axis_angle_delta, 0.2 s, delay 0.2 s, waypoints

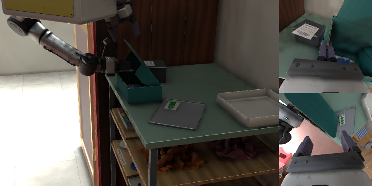R 329 -26 262, 24 -25 -94, 13 -95 29, 83. L 447 40 99, 74 -67 -10, -66 -74 6, 2. Base. Camera -815 -748 563, 80 46 -37, 50 -86 1

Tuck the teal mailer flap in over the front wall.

right position: 4.6 -2.5 -1.7; rotation: 0.16 0.46 0.87 26.6
left position: 0.0 0.0 -0.1; rotation: 0.81 -0.48 0.33 0.5; gripper: 0.0
base: 0.0 0.0 0.0
